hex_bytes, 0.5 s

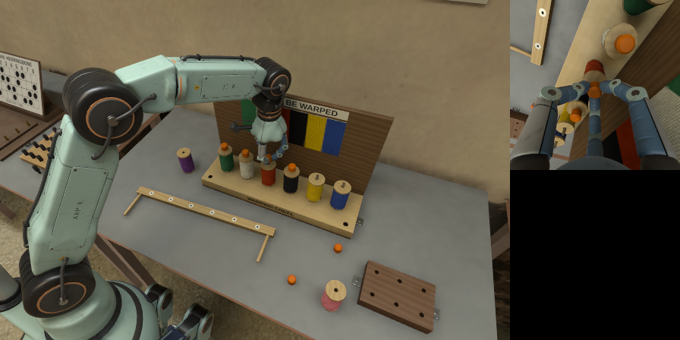R 13 598 583, -2 100 0, 43 1 90, 16, tips 0 -17 146, 14 8 146, -13 7 147. Base. Camera 753, -3 75 66, 100 4 0

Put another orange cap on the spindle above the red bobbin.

7FD80285B800800800FC18007668498C687687673287787F800800800
